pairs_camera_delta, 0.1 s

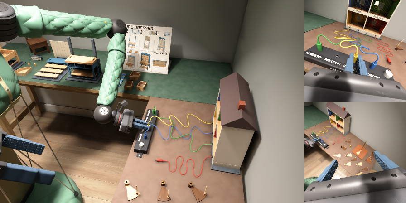R -205 110 417, 73 36 57, 53 22 -82, 110. L -27 116 1073, 95 28 17, -4 63 -78, 11. Base. Camera 1595, -1 -78 -63

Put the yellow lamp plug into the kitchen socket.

R: position x=+0 y=+0 z=+0 | L: position x=+0 y=+8 z=+6 rotation rx=+0.0 ry=-0.2 rz=+0.3 grip=-11 | base forward=+0 left=+0 turn_left=+0.0
